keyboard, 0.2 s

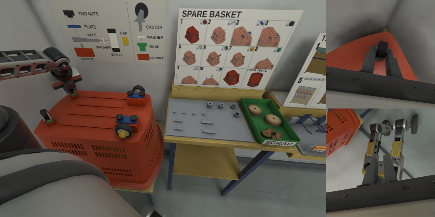R 345 278 24, -54 84 4, 67 45 -59, 13. L -441 380 529, -35 86 36, 73 0 69, 21. Base. Head 35 44. Camera 1248, 0 69 72, 100 0 0

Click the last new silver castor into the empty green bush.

L> r8 x21
